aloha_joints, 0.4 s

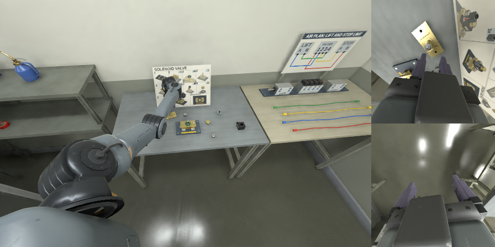R joints -31 97 13 120 -71 -3 122, 331 -457 162, 0 0 -100, 0 -100 0, 94. L joints 36 36 38 42 46 -91 36, 391 755 82, 0 0 -100, 74 67 0, 36. Torso joints 532. Base. Head 66 52. Camera 191 69 799, 25 57 -78, 91 -41 0
[0.632, 0.624, 0.660, 0.727, 0.799, -1.588, 0.634, 0.38, -0.545, 1.698, 0.231, 2.092, -1.241, -0.061, 2.132, 1.00, 0.532, 0.000, 0.000, 0.000, 1.151, 0.902]

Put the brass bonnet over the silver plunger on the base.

[0.557, 0.624, 0.678, 0.803, 0.841, -1.636, 0.590, 0.38, -0.545, 1.699, 0.231, 2.092, -1.241, -0.060, 2.132, 1.00, 0.532, 0.000, 0.000, 0.000, 1.151, 0.902]
